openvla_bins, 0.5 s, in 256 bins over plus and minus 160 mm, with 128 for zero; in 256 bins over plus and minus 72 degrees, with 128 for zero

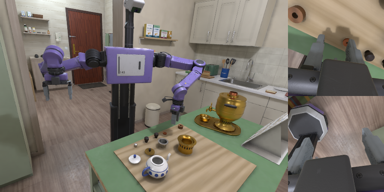R -437 6 778, -6 94 34, -94 6 -34, 94. L 204 163 992, -5 94 34, -55 26 -79, 42. Base. Camera 578, 6 -94 -34

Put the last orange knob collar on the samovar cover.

128 128 128 128 128 128 255 95 159 133 127 138 131 115 128 128 128
